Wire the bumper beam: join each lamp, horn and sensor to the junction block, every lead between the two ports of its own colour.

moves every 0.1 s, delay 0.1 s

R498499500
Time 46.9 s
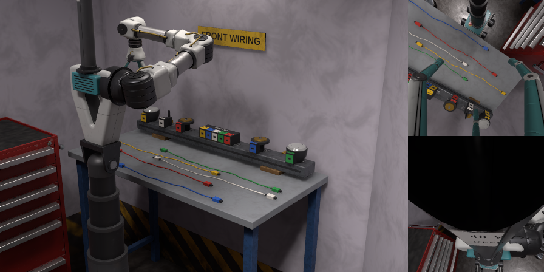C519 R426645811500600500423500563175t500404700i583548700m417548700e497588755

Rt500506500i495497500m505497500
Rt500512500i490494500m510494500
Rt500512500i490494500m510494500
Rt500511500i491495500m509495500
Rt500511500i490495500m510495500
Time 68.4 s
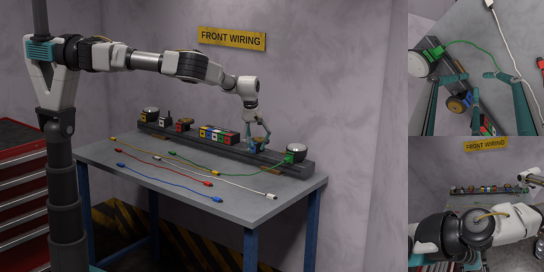C519 R547693763511597524401508513038t500474700i522513699m478513699e489589675

R439499544501477501500
R439500546500476501500e508499519
R440500546500476501500e509498524
R440499547500477501500
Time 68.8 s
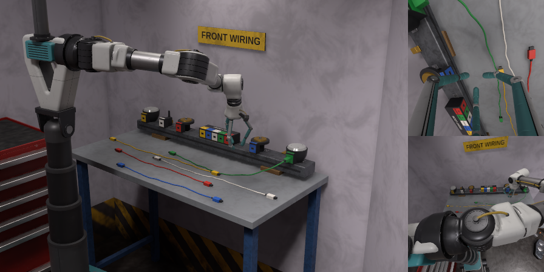C519 R528693777504597526401507487038t500474700i522513699m478513699e491589679

R441500547501477501500
R441501547501477501500
R441503547501477501500
R441503548501477501500
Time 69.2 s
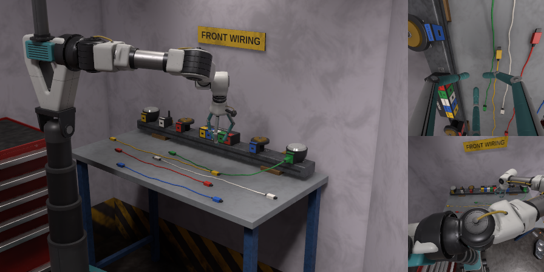C519 R510694792496596526407507464038t500474700i522513699m478513699e494589689

R441506548500477501500e508501547
R441508547500477501500
R442513547500477501500
R444517546501477501500
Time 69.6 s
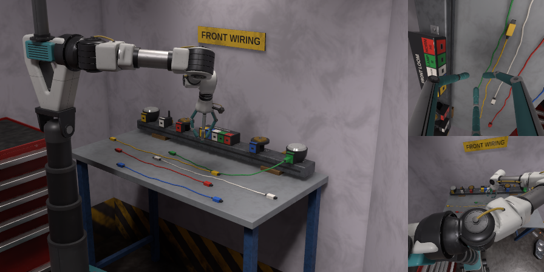C519 R494696805490596525417506444038t500474700i522513699m478513699e496590705

R447526543501477501500
R451534539501478501500
R457538533500480500500e494517551
R463537527500483500500
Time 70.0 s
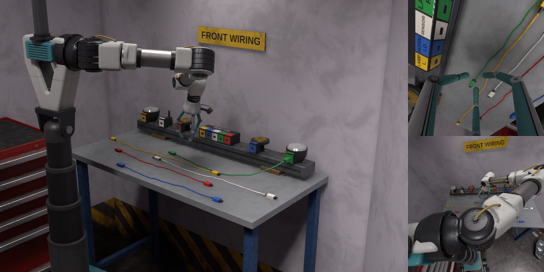C519 R478704818483596522433505426038t500474700i522513699m478513699e495595722

R471531519500488500500
R478524513501492500500
R486516507
hold
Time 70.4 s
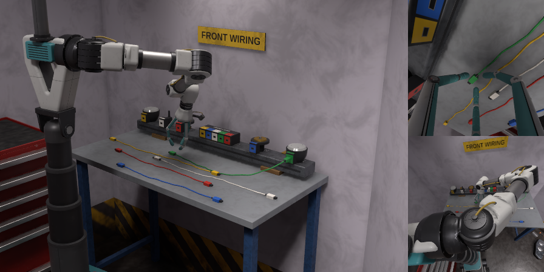C519 R468715825480596519444505417038t500474700i522513699m478513699e493599732

hold
R497500500500500500500
hold
hold
R495502501
